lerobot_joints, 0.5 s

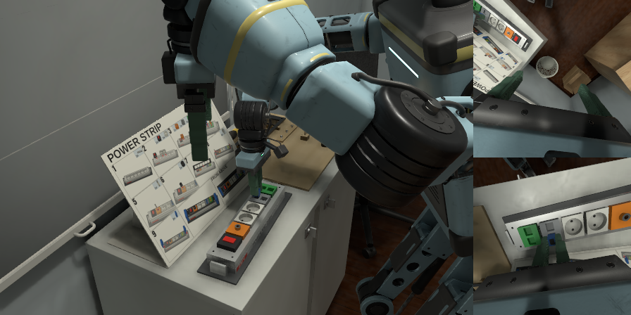R joints 98 34 -106 106 -101 71 -80, 415 -133 83, -6 3 -100, 44 90 0, 14. L joints 123 40 -75 84 -80 115 -133, 509 263 459, 0 0 -100, 0 100 0, 110. Torso joints 472. Base. Camera 457 838 753, 1 -86 -51, -100 1 -2
{"right_j1.pos": 97.6, "right_j2.pos": 33.7, "right_j3.pos": -105.7, "right_j4.pos": 105.5, "right_j5.pos": -100.6, "right_j6.pos": 71.2, "right_j7.pos": -80.2, "right_grip.pos": 12, "left_j1.pos": 122.9, "left_j2.pos": 40.4, "left_j3.pos": -75.2, "left_j4.pos": 83.8, "left_j5.pos": -80.1, "left_j6.pos": 115.2, "left_j7.pos": -132.8, "left_grip.pos": 100, "t1.pos": 472.0, "forward.pos": 0.0, "left.pos": 0.0, "turn_left.pos": 0.0}

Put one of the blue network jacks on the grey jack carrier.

{"right_j1.pos": 96.7, "right_j2.pos": 33.4, "right_j3.pos": -106.1, "right_j4.pos": 104.7, "right_j5.pos": -101.4, "right_j6.pos": 70.5, "right_j7.pos": -80.3, "right_grip.pos": 0, "left_j1.pos": 122.9, "left_j2.pos": 40.4, "left_j3.pos": -75.2, "left_j4.pos": 83.8, "left_j5.pos": -80.1, "left_j6.pos": 115.2, "left_j7.pos": -132.8, "left_grip.pos": 100, "t1.pos": 472.1, "forward.pos": -0.1, "left.pos": 0.0, "turn_left.pos": 0.0}
